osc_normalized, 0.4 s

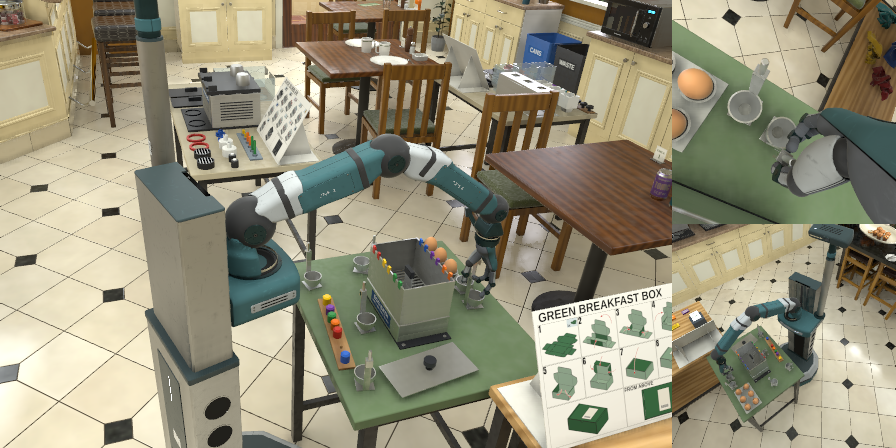R 639 -143 97, -53 29 -80, 70 -38 -60, 30, tips 18 50 120, 22 70 98, 4 120 123. Base. Camera -440 -996 1033, 51 69 -51, 82 -57 5

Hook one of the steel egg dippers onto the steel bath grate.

[0.000, 0.000, 0.000, 0.000, 0.000, 0.000, 0.72, 0.000, 0.026, -0.011, 0.000, 0.000, 0.000, 0.000, 0.000, 0.000, 0.000, 0.000, 0.000]
